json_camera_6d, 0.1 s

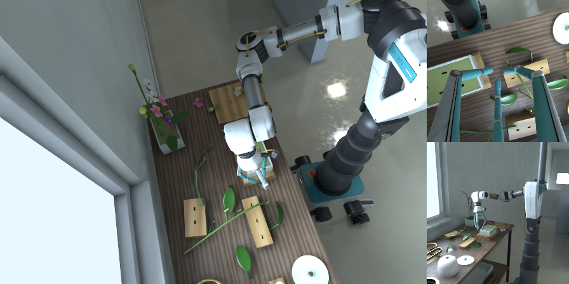R 170 139 1002, 34 55 77, -53 78 -32, 28, tips 0 -20 200, 18 10 199, -17 10 199. Base. Camera 1079, -10 -46 -88
{"arm": {"position": [0.170, 0.139, 1.002], "rotation": [0.777, 0.298, -0.554, -0.531, 0.783, -0.324], "gripper": 0.028, "thumb": [0.000, -0.020, 0.200], "index": [0.018, 0.010, 0.199], "middle": [-0.017, 0.010, 0.199]}, "base": [0.000, 0.000, 0.000]}

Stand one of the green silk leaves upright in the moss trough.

{"arm": {"position": [0.201, 0.197, 0.999], "rotation": [0.778, 0.254, -0.574, -0.530, 0.756, -0.384], "gripper": 0.029, "thumb": [0.000, -0.021, 0.200], "index": [0.018, 0.011, 0.199], "middle": [-0.018, 0.010, 0.199]}, "base": [0.000, 0.000, 0.000]}
